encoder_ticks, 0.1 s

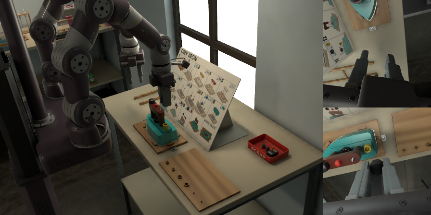R joints -11 0 25 112 -1 43 -165, 366 -133 1030, 0 -1 -100, -7 -100 1, 23. L joints -15 -2 27 112 0 42 -99, 353 109 1028, 0 -1 -100, -91 41 -1, 33. Torso joints 718. Base. Camera -113 -1151 1664, 36 79 -51, 88 -46 -10
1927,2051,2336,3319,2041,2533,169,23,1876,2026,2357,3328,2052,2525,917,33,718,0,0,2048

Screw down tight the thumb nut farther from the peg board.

1855,2075,2336,3296,2050,2529,156,0,1960,1995,2357,3358,2044,2531,1116,33,718,0,0,2048
